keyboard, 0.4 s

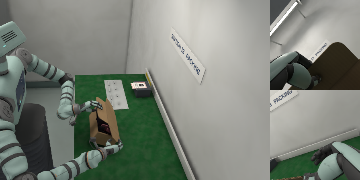R -4 949 824, 5 34 94, 100 0 -5, 30, tips 13 18 104, 18 61 105, 4 61 105. L -102 905 1012, 91 38 17, -37 93 -7, 0, tips 12 -37 101, 17 -46 106, 4 -46 107. Base. Camera 1123, 6 59 80, 99 -11 0

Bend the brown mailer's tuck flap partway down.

L> a3 r7 s1 k1 j3 thumb -3 10 4 index 1 -14 5 middle -1 -10 5
